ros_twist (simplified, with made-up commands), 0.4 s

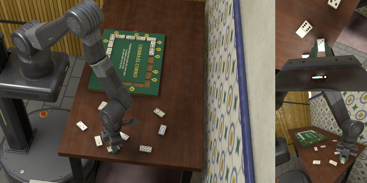R 461 -309 18, 0 0 -100, 46 -89 0, 23. Base. Camera 659 -1175 1373, -8 66 -75, 99 13 1

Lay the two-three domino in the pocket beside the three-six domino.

twist: {linear: {x: 0.001, y: 0.001, z: 0.028}, angular: {x: 0.00, y: 0.00, z: 0.00}}
gripper: {position: 0.015}
cmd_vel: {linear: {x: 0.000, y: 0.000}, angular: {z: 0.000}}
